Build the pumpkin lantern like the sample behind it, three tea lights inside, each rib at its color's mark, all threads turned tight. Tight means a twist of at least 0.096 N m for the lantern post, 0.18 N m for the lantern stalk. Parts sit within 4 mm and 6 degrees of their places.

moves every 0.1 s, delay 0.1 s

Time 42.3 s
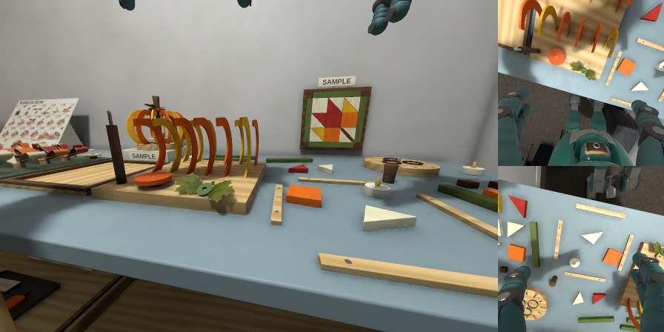C513 R554473298500600500400500497126t500425646i512574647m488574647e618432267 L480462311499600499600501503126t500575645i512426647m488426647e412419282 E498513

hold
R500497500 L500497500e500502503
R500491499e500501505 L500491499e500503507
R500484499501500500500e500499508 L500484499501500500500e500499508
R500478500e500493507 L500477499e502493506
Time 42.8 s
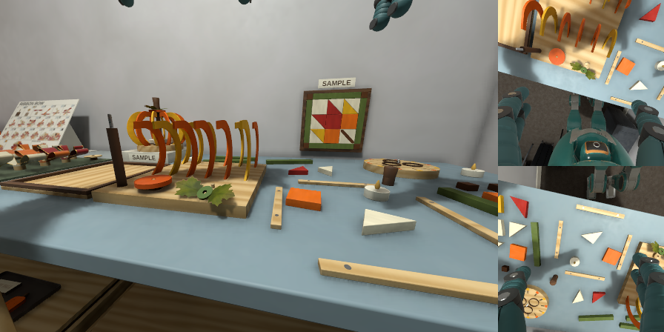C513 R553468301500600501400500496126t500425646i512574647m488574647e618430272 L479457314499600500600501504126t500575645i512426647m488426647e412418287 E498513

R499472499e498488506 L500471499501500500500e504488504
R499473498500500500500e498486504 L500473499e504486502
R500477499e499484501 L500477499e503484500
R500478500501500500500e499482499 L500478499e503482497
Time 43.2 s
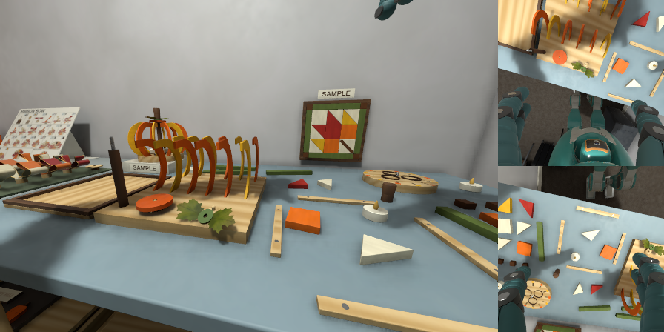C513 R551464298500600501400500497126t500425646i512574647m488574647e615432270 L477452311500600501600500503126t500575645i512426647m488426647e411420285 E498513

R500479500e499482498 L500478499501500500500e503482496
R500479499e498483498 L500478499e503482495
R500480499e498483497 L500480499e504482494
R500485500e498486497 L500485500e504485495
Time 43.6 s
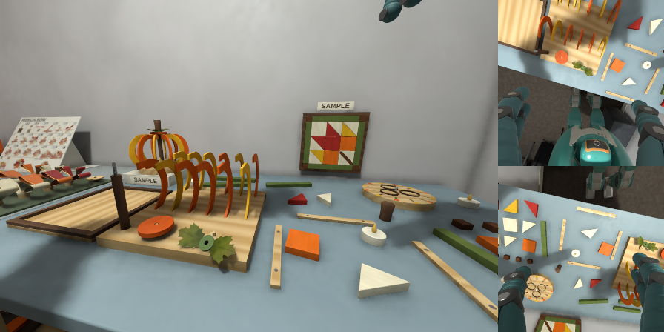C513 R554467299500600502400500497126t500425646i512574647m488574647e617437271 L480456312500600502600500504126t500575645i512426647m488426647e416425284 E498513

R500486500e498488498 L500486501e503487495
R500487500e497491498 L500487501e504488494
R500490501499500500500e496492497 L500490501499500500500e505490493
R500494503498500500500e496493496 L500494503499500500500e506491492
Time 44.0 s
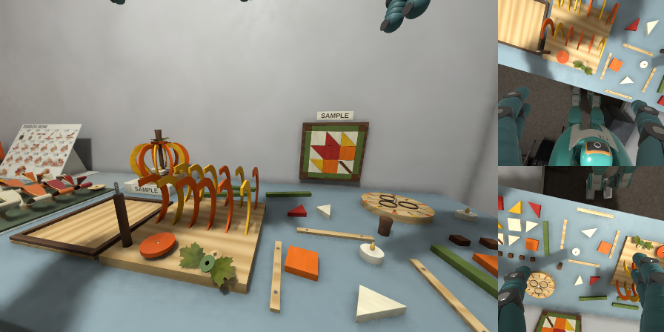C513 R553470295500600502400500497126t500425646i512574647m488574647e615441266 L479458308500600501600500504126t500575645i512426647m488426647e416428278 E498513

R500503503498500500500e496503501 L500504504498500500500e504501498
R500506503e498508505 L500507504e502506503
hold
hold
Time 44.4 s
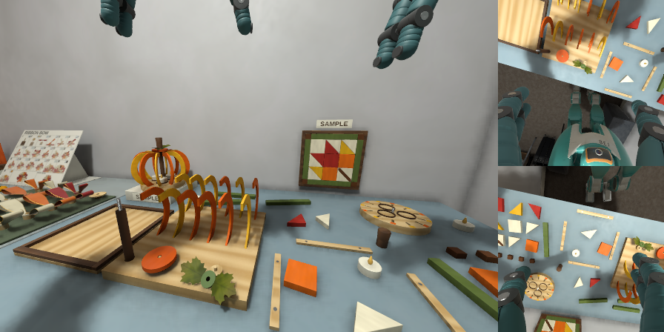C513 R554481297500600499400500496126t500425646i512574647m488574647e615452267 L480469310500600499600500504126t500575645i512426647m488426647e418438278 E498513

hold
E500502
E500517
E500540
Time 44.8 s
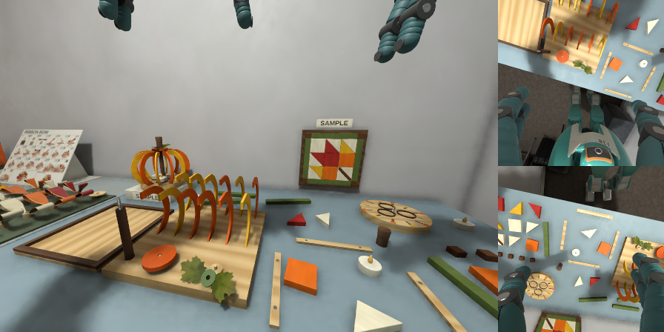C514 R554479297500600500400500496126t500425646i512574647m488574647e615451267 L480468309500600499600500504126t500575645i512426647m488426647e418437277 E498514

E500559
E500558
E500539
hold
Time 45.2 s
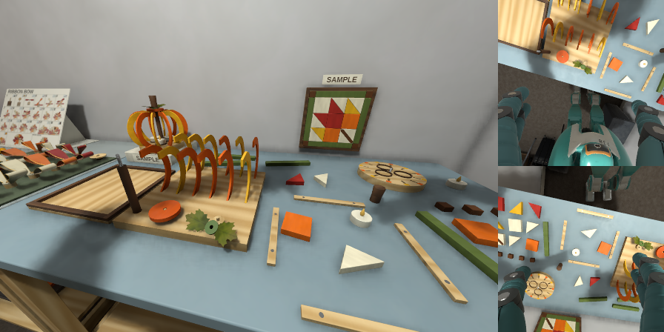C525 R557473299500600500400500496126t500425646i512574647m488574647e618445269 L483462311500600500600500505126t500575645i512426647m488426647e421431279 E498527

hold
hold
hold
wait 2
L486503495e485495492
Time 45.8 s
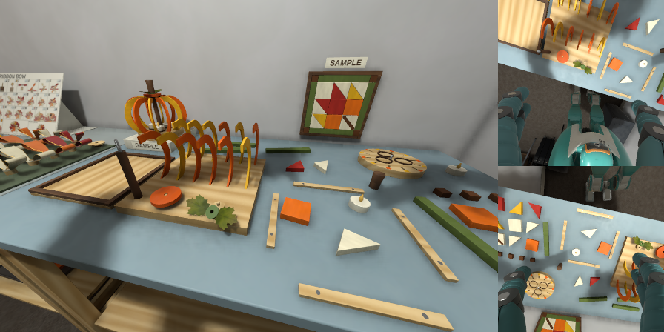C528 R553472297500600500400500497126t500425646i512574647m488574647e614444267 L479461310500600500600500504126t500575645i512426647m488426647e418430278 E498529

L471507489e469490482
L457510482e455486470
L448513478e449492465
L443514475e447504464
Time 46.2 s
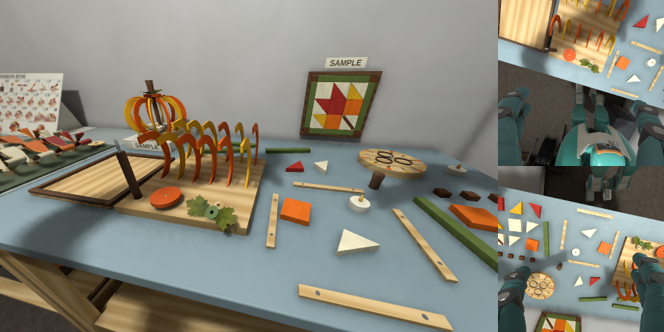C529 R557472299500600500400500496126t500425646i512574647m488574647e618444269 L469464306500600500600500505126t500575645i512426647m488426647e403426267 E498529

L442514474e449510461
L442514473
L442514471
L442514470
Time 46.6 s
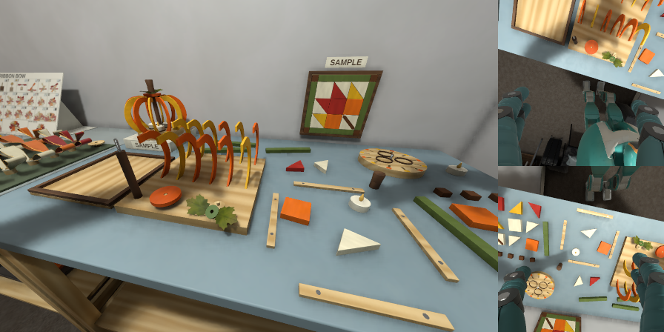C528 R553472297499600500400499497126t500425646i512574647m488574647e614444267 L440471293500600500600500504126t500575645i512426647m488426647e378431248 E498529

L444513470
L445513469
L448513470
L458511475
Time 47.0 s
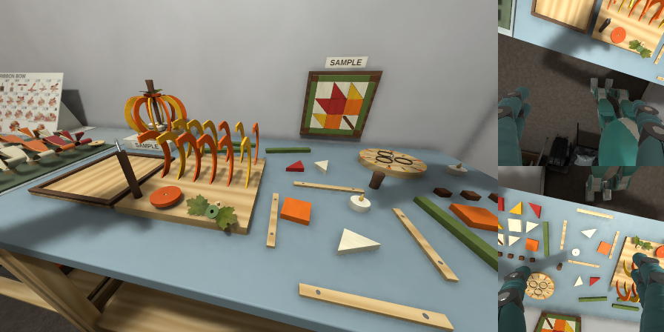C528 R553472297499600500400499497126t500425646i512574647m488574647e614444267 L415477280500600500600500504126t500575645i512426647m488426647e366437222 E498529

L470507481
R500500500 L484503490
hold
hold
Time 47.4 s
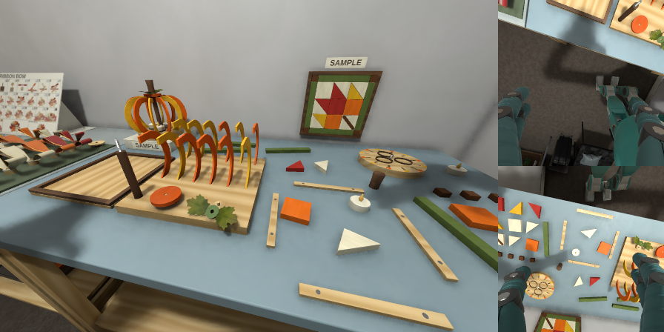C528 R553472297500600500400500497126t500425646i512574647m488574647e614444267 L404479273500600500600500503126t500575645i512426647m488426647e364439212 E498529

L500500501
R500502501t500504500i500496500m500496500 L500500500
R501513504t500512500i500488500m500488500e503498496
R503527508e506502494
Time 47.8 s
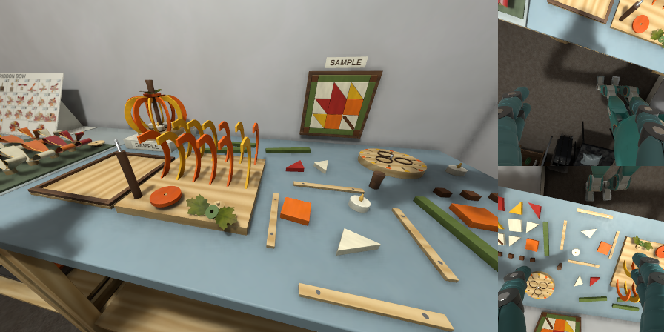C528 R553473297500600500400500497126t500427646i512571647m488571647e615444266 L404479273500600500600500504126t500575645i512426647m488426647e364439212 E498529

R505541513500501500500t500510499i500489499m500489499e507512497
R505551517500502500500t500507499i500490499m500490499e506520500
R506558519t500506500i500489500m500489500
R506558519500501500500t500506500i500488500m500488500
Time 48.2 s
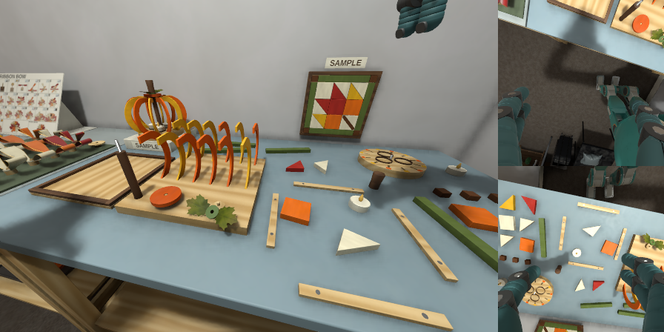C528 R555492303500600500400500498098t500440645i512556646m488556646e617451266 L404479273500600500600500504126t500575645i512426647m488426647e364438212 E498529

R506561519500502500500t500506500i500487500m500487500
R506560519501502500500t500508500i500488500m500488500
R506560519501502500500t500508500i500488500m500488500
R506560518500502500500t500509500i500495500m500495500
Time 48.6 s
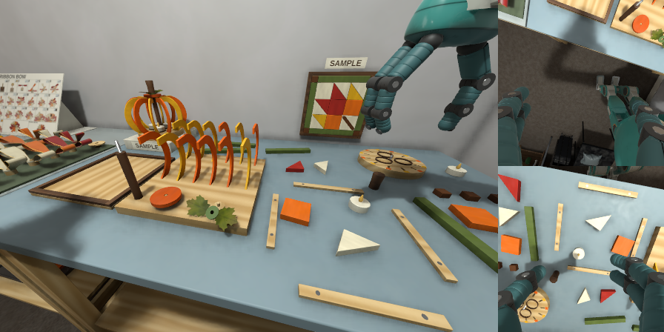C529 R561518314500600499400500500077t500448645i512542646m488542646e621464271 L408479274500600500600500504126t500575645i512426647m488426647e368438213 E498529

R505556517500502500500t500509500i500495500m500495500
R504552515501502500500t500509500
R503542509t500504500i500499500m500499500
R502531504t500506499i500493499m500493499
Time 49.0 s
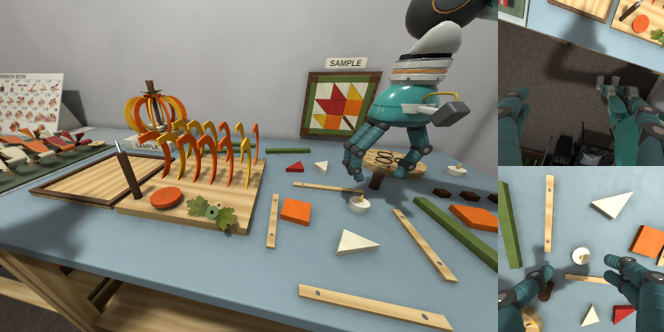C529 R563542321500600499400500503061t500459646i512536647m488536647e618476273 L408479274500600500600500504126t500575645i512426647m488426647e368438213 E498529

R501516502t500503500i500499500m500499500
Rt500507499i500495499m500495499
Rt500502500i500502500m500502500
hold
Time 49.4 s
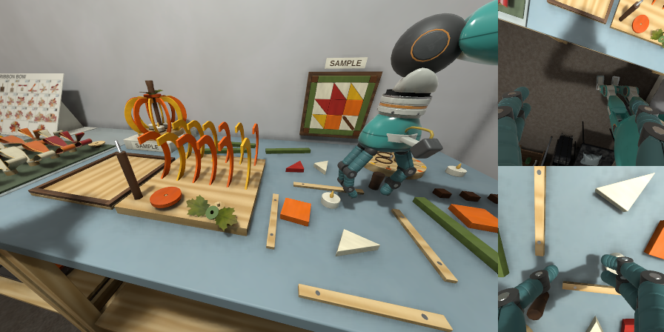C529 R564548322500600500400500503052t500464645i512533646m488533646e618478273 L408479274500600500600500504126t500575645i512426647m488426647e368438213 E498529

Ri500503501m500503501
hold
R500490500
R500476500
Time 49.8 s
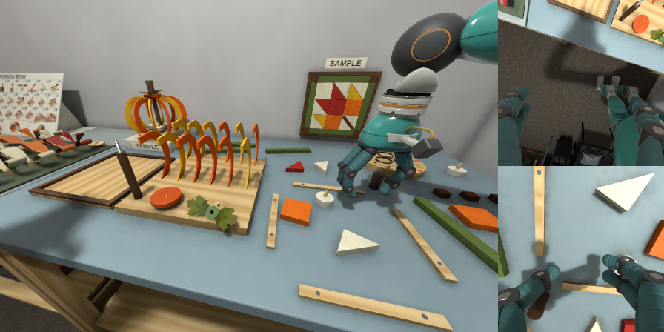C529 R564548322500600500400500503055t500464645i512536647m488536647e618477273 L408479274500600500600500504126t500575645i512426647m488426647e368438213 E498529

R499459501
R499446500
R500445500
R500453500
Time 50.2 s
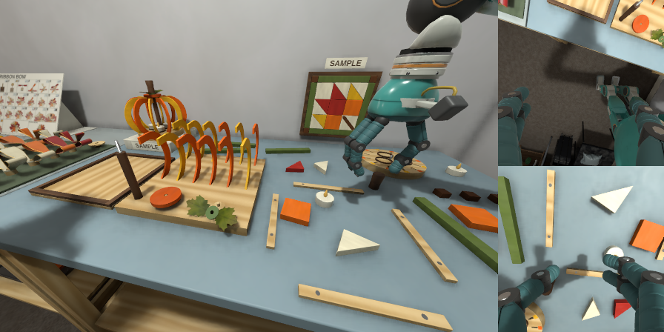C529 R563529322500600500400500503055t500464645i512536647m488536647e619468273 L408479274500600500600500504126t500575645i512426647m488426647e368438213 E498529

R500470500
R500487501
hold
R500500500
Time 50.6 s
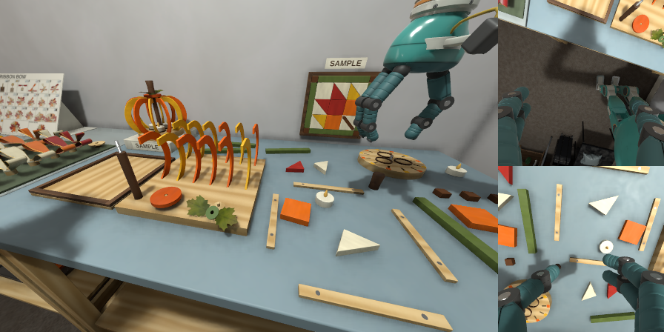C529 R564518322500600500400500503055t500464645i512536647m488536647e619465273 L408479274500600499600500504126t500575645i512426647m488426647e368438213 E498529

hold
R496507501500502500500
R489517503500504500500e493506507
R480529505500513500500e487512513
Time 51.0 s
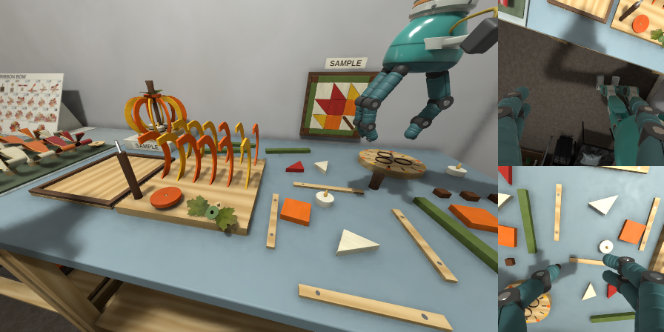C529 R562520322500600500400500505055t500464645i512536647m488536647e617466274 L408479274500600500600500504126t500575645i512426647m488426647e368438213 E498529

R472538507500524500500
R469543507500529500500
R470542507501529500500
R478538504501522500500
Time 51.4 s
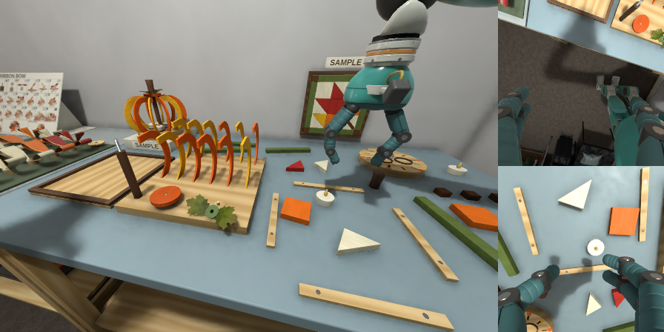C528 R547536323500600499408500540055t500464645i512536647m488536647e604476279 L404479273500600500600500504126t500575645i512426647m488426647e364439212 E498529

R489531502500511500500
R497520501500504500500
R499509500
hold
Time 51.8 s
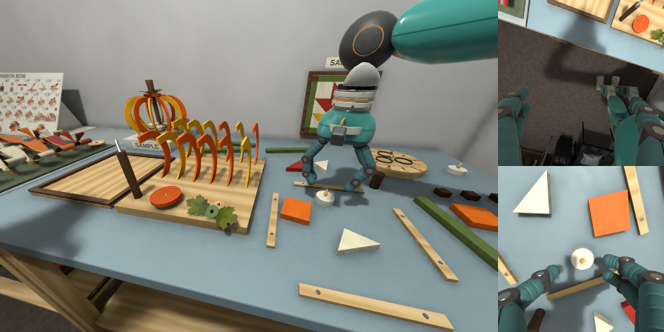C528 R543548324500600499416500554055t500464645i512536647m488536647e601481280 L404479273500600500600500504126t500575645i512426647m488426647e364439212 E498529

hold
R501509500
R501518501501500500500
R501519500
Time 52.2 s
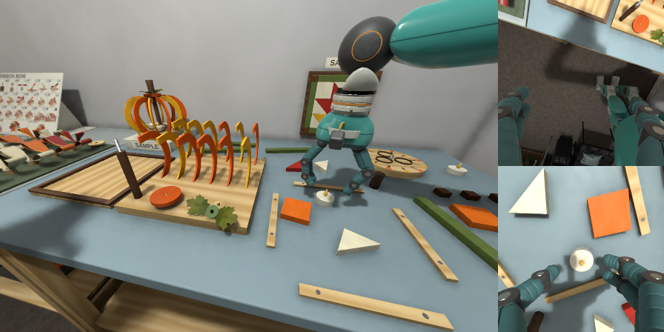C528 R543551324500600500416500554055t500464645i512536647m488536647e601483280 L404479273500600500600500504126t500575645i512426647m488426647e364439212 E498529

R500514500
R500508500500499500500
hold
hold
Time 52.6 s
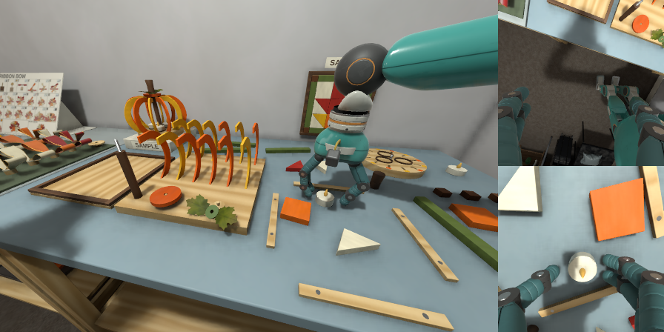C528 R543556324500600500415500553055t500464645i512536647m488536647e601485279 L404479273500600500600500504126t500575645i512426647m488426647e364439212 E498529

hold
R500501500t500504501i500495500m500495500
R500502500
Rt500505500i500495500m500495500
Rt500505500i500495500m500495500
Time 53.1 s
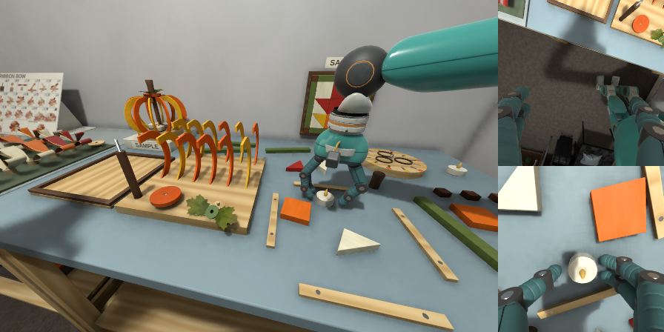C528 R543557324500600500415500553047t500467646i512532647m488532647e601486279 L404479273500600500600500504126t500575645i512426647m488426647e364439212 E498529

Rt500506500i500494500m500494500
Rt500505500i500494500m500494500
Rt500505500i500494500m500494500
Rt500505500i500494500m500494500
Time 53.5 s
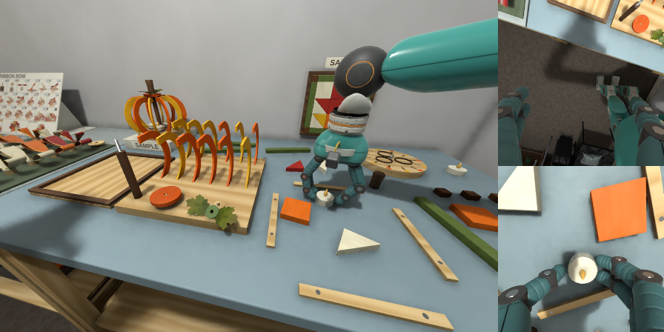C528 R543557324500600500415500553034t500474646i512525647m488525647e601486279 L404479273500600500600500504126t500575645i512426647m488426647e364439212 E498529

Rt500505500i500494500m500494500
R500499500t500502499i500499499m500498499
R500496500t500506498i500496498m500496498
R500492500t500510497i500493498m500493498
R500486500t500512496i500491497m500491497
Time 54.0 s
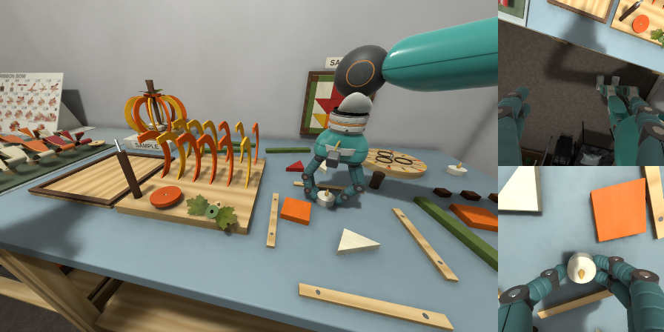C528 R543555324500600500415500553031t500475646i512523646m488523647e601485279 L404479273500600500600500504126t500575645i512426647m488426647e364439212 E498529

R500484500i500492498
R500489500i500491498
hold
hold
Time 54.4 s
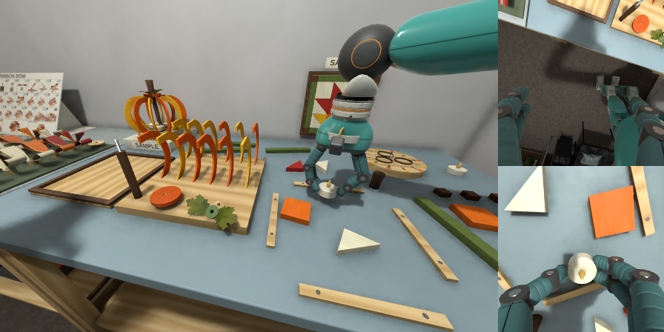C528 R543550324500600500415500553029t500476645i512523647m488523646e601483279 L404479273500600500600500504126t500575645i512426647m488426647e364439212 E498529

hold
R500486500e501489501
R500471500
R500457501
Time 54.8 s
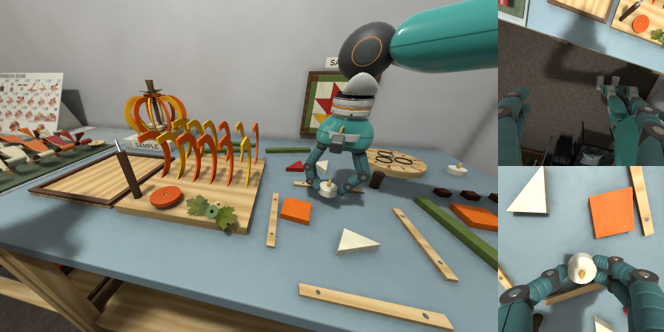C528 R543546324500600500415500553029t500476645i512523647m488523646e602478280 L404479273500600500600500504126t500575645i512426647m488426647e364438212 E498529

R500450500
R500443501
R499442500
R500450500
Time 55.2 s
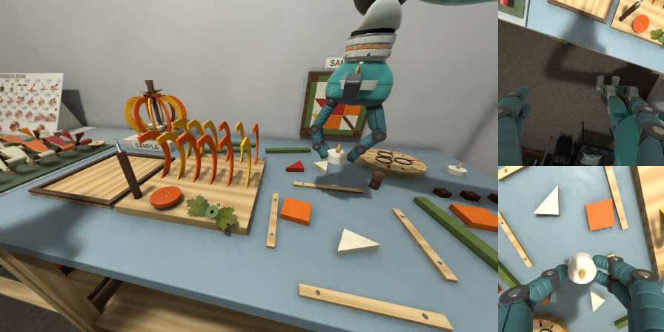C529 R546523326500600501415500552029t500476645i512523647m488523646e606467283 L408479274500600499600500504126t500575645i512426647m488426647e368438213 E498529

R500463500
R500480501
R500493501
hold
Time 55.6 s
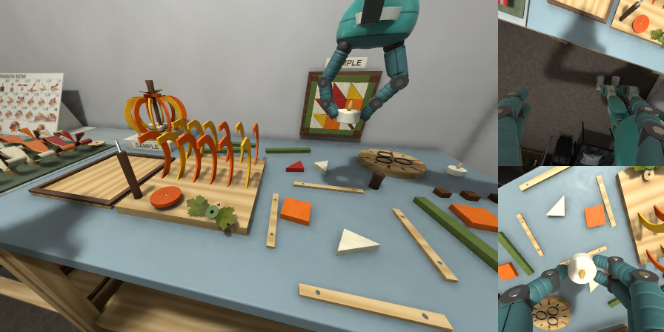C529 R546510326500600500415500552029t500476645i512523647m488523646e606463283 L408479274500600500600500504126t500575645i512426647m488426647e368438213 E498529

R500500500500501500500
hold
hold
hold
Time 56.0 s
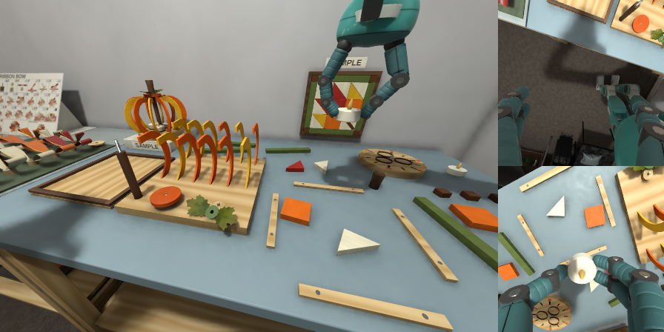C529 R546510326500600500415500553029t500476645i512523647m488523646e606463283 L408479274500600500600500504126t500575645i512426647m488426647e368438213 E498529

B506503504
B516508511
B528514519
B539520526
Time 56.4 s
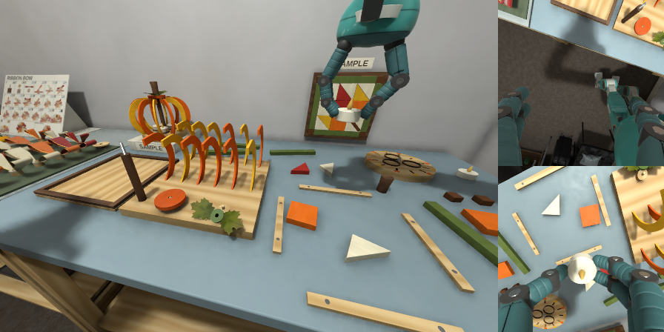C528 R539511328500600501414499551029t500476645i512523647m488523646e599464287 L402480273499600500600501507126t500575645i512426647m488426647e363439212 E498529

B547525531
B552528535
B554529537
B555530538
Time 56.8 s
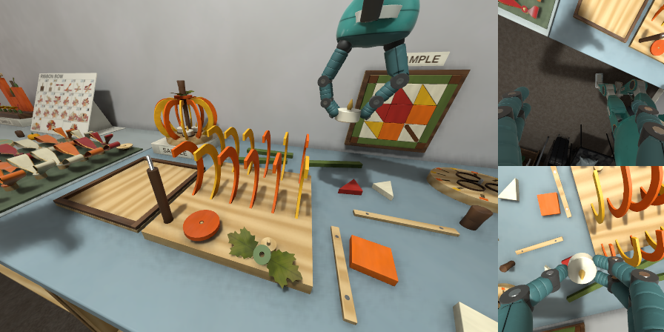C529 R536513330500600500414500551029t500476645i512523647m488523646e596466288 L399482275500600500600500506126t500575645i512426647m488426647e360441213 E498529

B553529537
B549526534
B542522529
B533518523
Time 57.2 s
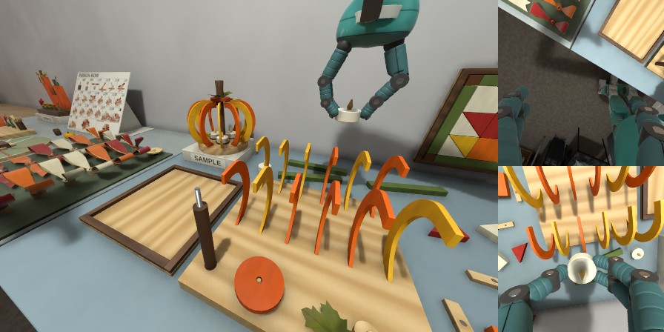C528 R542514329500600500415500552029t500476645i512523647m488523646e602466286 L404483276500600499600500505126t500575645i512426647m488426647e366442214 E498529

B522512516
B512506508
hold
hold
